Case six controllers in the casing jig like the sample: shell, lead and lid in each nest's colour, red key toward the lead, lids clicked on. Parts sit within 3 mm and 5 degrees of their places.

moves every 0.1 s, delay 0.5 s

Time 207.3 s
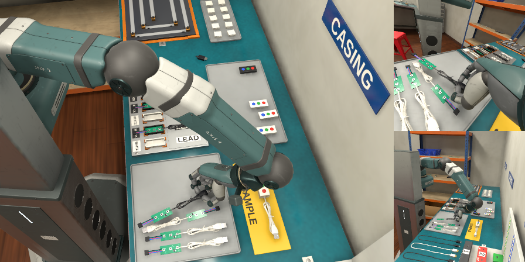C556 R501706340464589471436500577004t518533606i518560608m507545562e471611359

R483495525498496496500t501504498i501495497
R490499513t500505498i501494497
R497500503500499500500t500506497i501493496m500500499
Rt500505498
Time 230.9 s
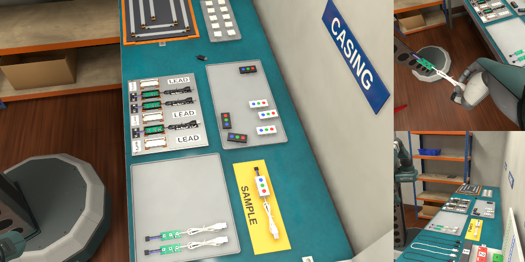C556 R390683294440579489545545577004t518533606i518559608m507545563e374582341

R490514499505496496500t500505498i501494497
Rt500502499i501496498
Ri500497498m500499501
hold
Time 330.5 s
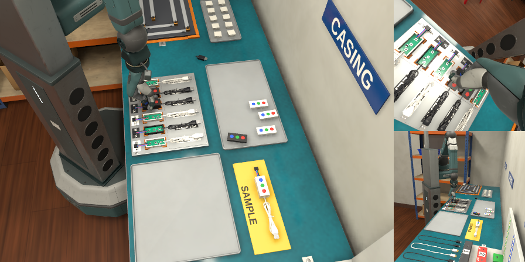C556 R468705420560580505421560493000t545563609i521542563m505546617e442561440

hold
R500500500500499500500t509502496
R500498500t512502494
R500493500500499500500
R500489500t501500500
R500486500t495499502
R503484500t494499503
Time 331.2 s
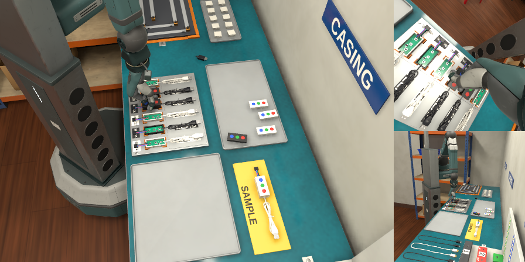C556 R468705420560580506421560492000t546563608i521542563m505546617e442561440

R519482495
R537483489t501500499
R552488485t504501498
R560493483t501500499
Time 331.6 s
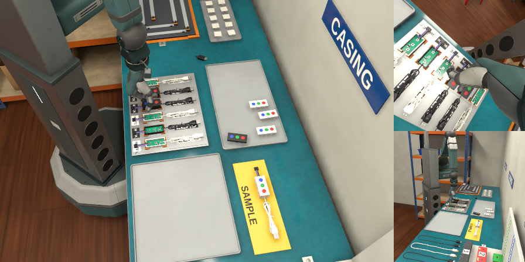C556 R467702420560580506421560491000t556565604i521542563m505546617e439558442

R564496482t498499501
R564499482
R564500482
R565500482
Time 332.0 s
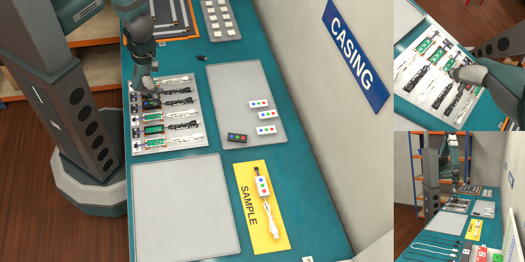C556 R478694417560580506421560492000t552565606i521542563m505546617e441557446

R565500482t501500499
R564501481t499500500
R561509482
R557517484
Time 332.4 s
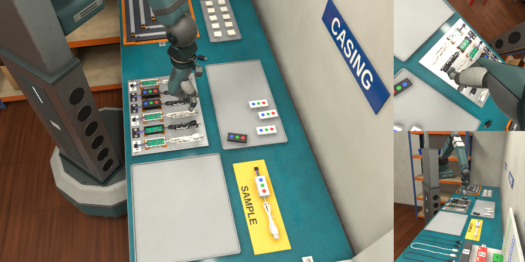C556 R506693410559580507420560492000t552565606i521542563m505546617e453567445

R544522487
R530521491
R515513495
R505504498
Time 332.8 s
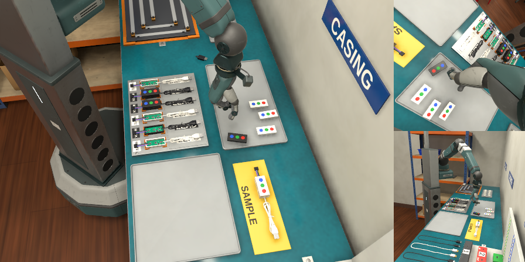C556 R534694402559580507420560492000t551565606i521542563m505546617e465587442

hold
R500499500500499500500
R500500500
hold
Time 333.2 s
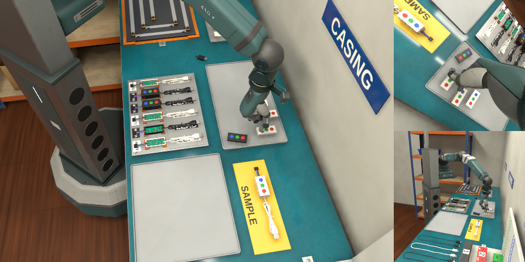C556 R551702398559580507420560492000t550564606i521542563m505546617e472608441

Rt499500501
Rt503496503
hold
hold
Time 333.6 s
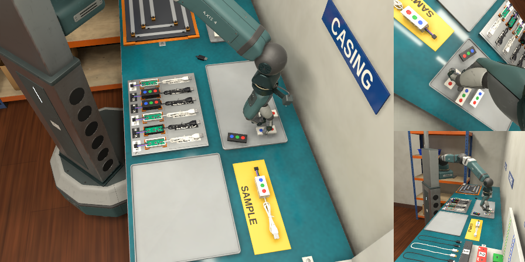C556 R552703398559580507420560491000t550564606i521542563m505546617e472609441

hold
Rt500499500
hold
hold
hold
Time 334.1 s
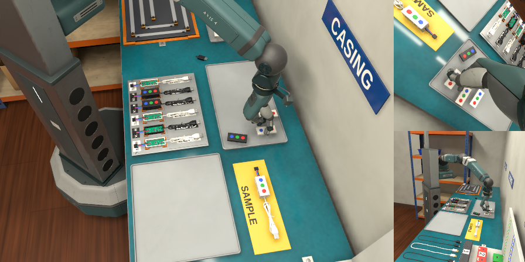C556 R552703398559580507420560491000t553560609i521542563m505546617e472609441

hold
R503503499t501497501
R505506499
R503510500
R501512500
R500510500
R500508500
R500504500t500499500
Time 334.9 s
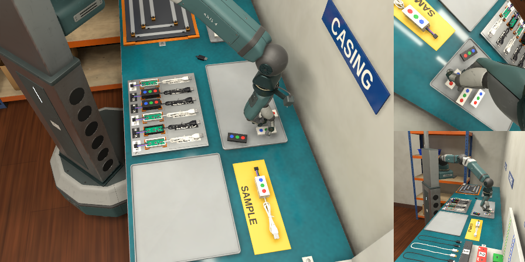C556 R553704398559580507420560491000t554558609i521542563m505546617e472612441

Rm500501501
Rm500501501
hold
Rt494505500
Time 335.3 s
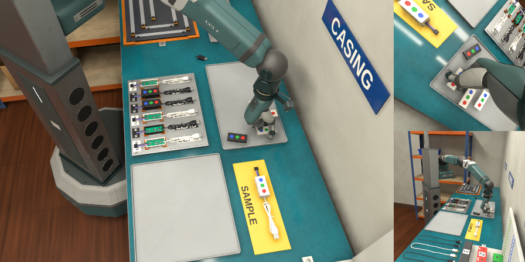C556 R553708398559580507420560491000t554557610i521542563m505546617e473615440

hold
Rt494504500
Rt495502501
Rt495501501
Rt495500501
Rt495498502
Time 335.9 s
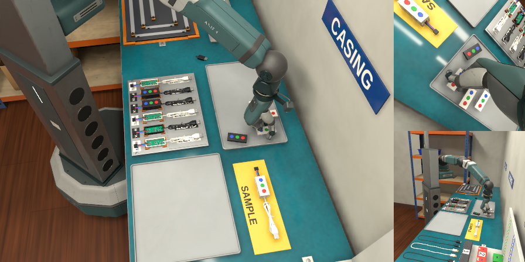C556 R553708398559580507420560491000t550560610i521542563m505544616e473616440

Rt495498502
Rt495498502
Rt496499501
Rt496501501
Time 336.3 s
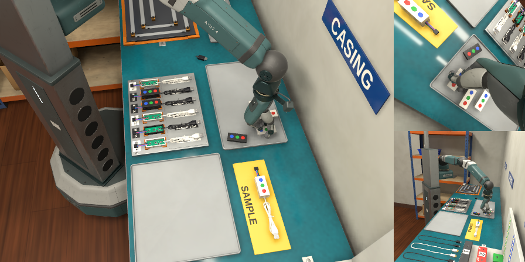C556 R553708397559580507420560491000t545561611i521542563m505545617e473615440

Rt496502500
Rt496504499m500501501
Rt497503499
hold
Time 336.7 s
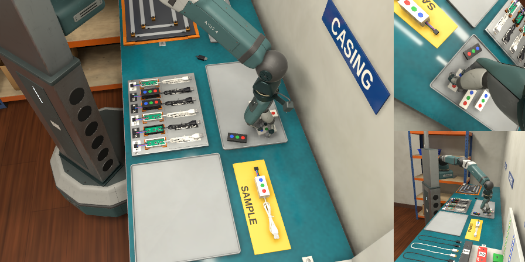C556 R553708397559580507420560491000t543559612i521542563m505545617e473615440

R500501500
R500500500
hold
R500499501
R500498501
R500496500
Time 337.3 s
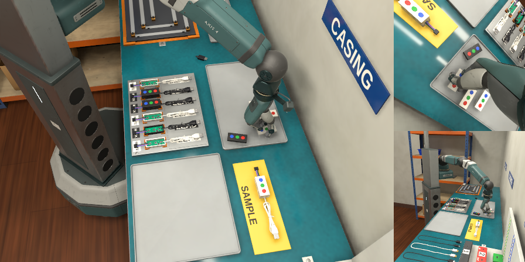C556 R553708397559580507420560491000t543560612i521542563m505545617e473615440

R500493499
R500490500
R500488500
R500492500
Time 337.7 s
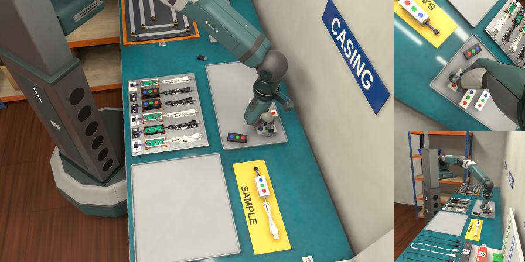C556 R553708398559580507420560491000t543561611i521542563m505546618e473615441

R500497500
hold
hold
R488489502
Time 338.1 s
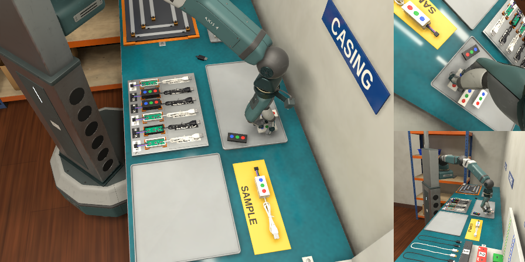C556 R553704398559580507420560491000t543561611i521542563m505546618e472612441

R474478504
R456474506500501500500t497502499
R442479508m500501501
R435488510
R432496511
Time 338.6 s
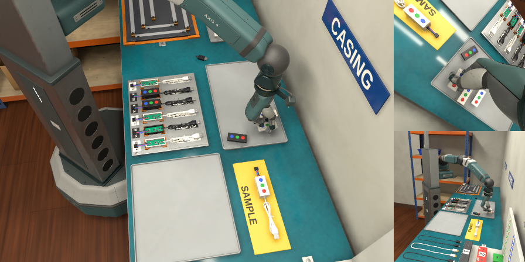C556 R552703398559580507420560491000t543561611i521542563m505546618e472607441

R432500510500501501500
R432501510
R432501510
R432502510501500501500
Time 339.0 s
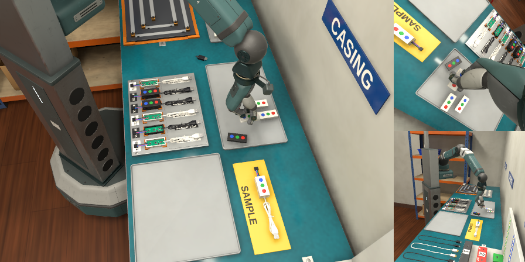C556 R532693400560580506421561491000t543561611i521542563m505547619e461579442

R435508510
R440515509
R452519507
R467519505500501500500
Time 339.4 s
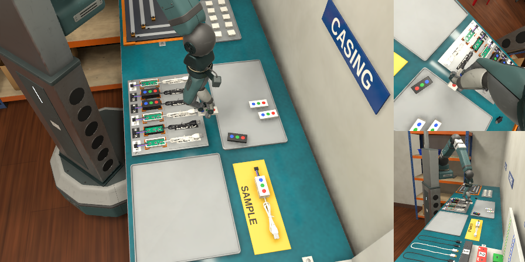C556 R503693404560579505421561492000t543562611i521542563m505547619e448564442

R483513503
hold
hold
hold
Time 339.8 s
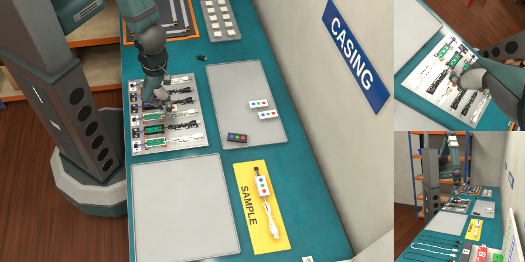C556 R475697408560580506421560492000t543562611i521542563m505547619e439559439

R500500500
hold
hold
R501504500
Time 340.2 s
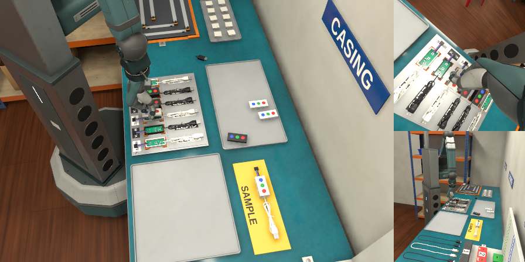C556 R469701409560580505421560493000t543562611i521542563m505547619e438560437

R501508500500499500500t497502499
R501507500
R500504500m500501500
R500502500
R500502500
R500502501
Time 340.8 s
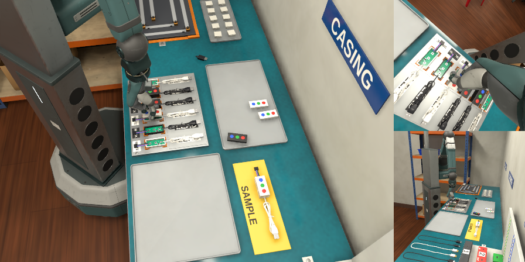C556 R469703409560580506421560492000t543562610i521542563m505547619e439562436

R500502501
hold
hold
hold
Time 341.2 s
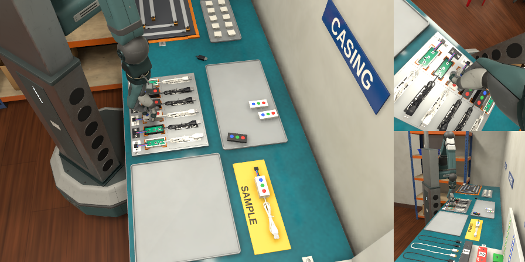C556 R469704409560580506421560492000t543562610i521542563m505548619e440563436

hold
hold
Rt501502499
hold
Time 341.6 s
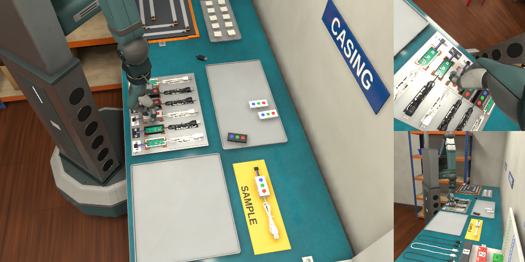C556 R469705409560580506421560492000t543562610i521542563m505547618e440563435

hold
Rt501501499
hold
hold
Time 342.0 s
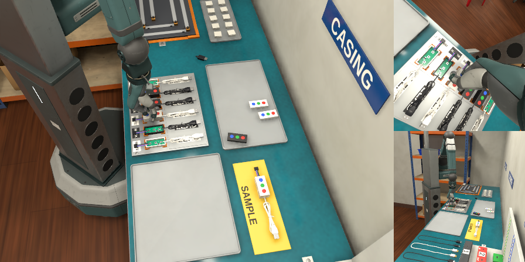C556 R469705409560580506421560492000t544562610i521542563m505547618e440563435

hold
hold
hold
R500499500t510502495
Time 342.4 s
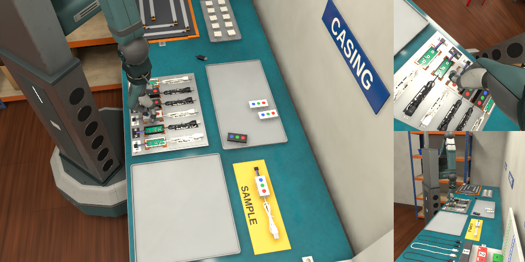C556 R469705409560580506421560492000t545563609i521542563m505548619e440563435

R500498500500499500500t513502494
R501494500
R500489500t501500500
R500485500t495499502
R503483499t494499503
R516484495500502500500t500500499
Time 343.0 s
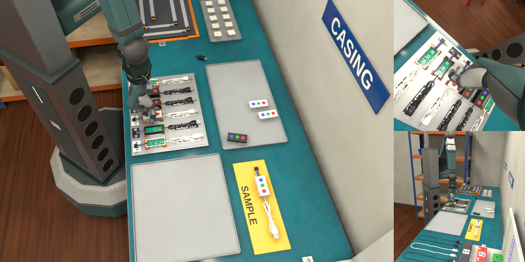C556 R469704409560580506421560492000t553564605i521542563m505548619e440563436

R530486491500504500500t504501498
R544489487501506501500t505501497
R553491485501507501500t505501497
R556495484500507500500t505501497
